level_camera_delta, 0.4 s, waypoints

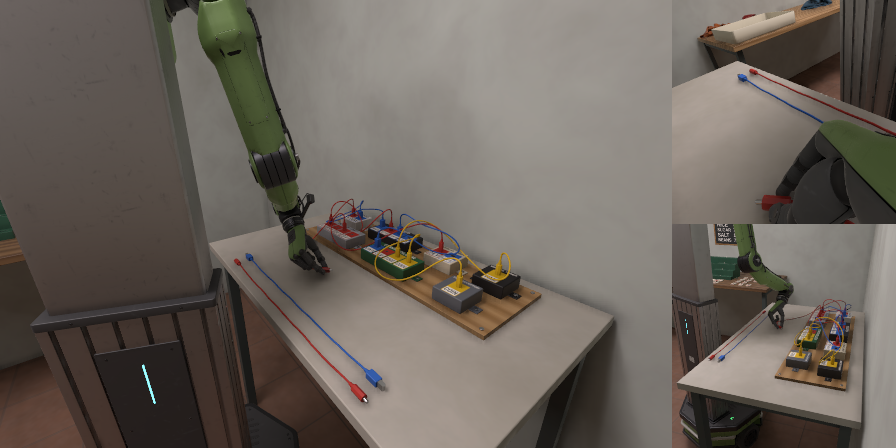R -49 431 794, 67 74 -9, -30 15 -94, 0, tips 16 39 123, 16 62 127, 7 44 64, -10 38 59. Base. Camera 1258, -1 36 93, 100 2 0

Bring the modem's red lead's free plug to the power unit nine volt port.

R507454506559508492501t501512496i501490497m500500500r500500500 B500500500
